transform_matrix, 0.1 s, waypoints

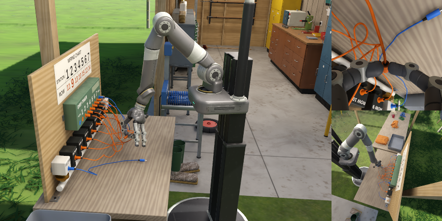R 528 25 144, 40 15 -91, -60 79 -13, 6, tips 0 -17 158, 30 110 168, 0 12 161, -30 111 167. Base. Camera 589 1739 1005, -15 -91 -38, -99 15 3
matrix: -0.696 -0.599 0.395 0.528 -0.596 0.789 0.148 0.025 -0.401 -0.132 -0.907 0.144; gripper: 0.006; thumb: 0.000 -0.017 0.158; index: 0.030 0.110 0.168; middle: 0.000 0.012 0.161; ring: -0.030 0.111 0.167
base: 0.000 0.000 0.000

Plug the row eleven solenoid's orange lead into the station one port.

matrix: -0.782 -0.452 0.429 0.553 -0.517 0.855 -0.043 0.028 -0.347 -0.255 -0.902 0.181; gripper: 0.000; thumb: 0.000 -0.007 0.153; index: 0.030 0.109 0.169; middle: 0.000 -0.005 0.150; ring: -0.030 0.111 0.168
base: 0.001 0.000 0.000
